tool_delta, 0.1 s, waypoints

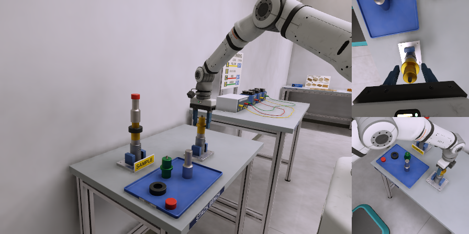R 130 264 932, 1 100 -1, -77 1 64, 59. Base. Camera 417, 1 24 97, 100 -5 0

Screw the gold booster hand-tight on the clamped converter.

R500500500500500496500 B500500500
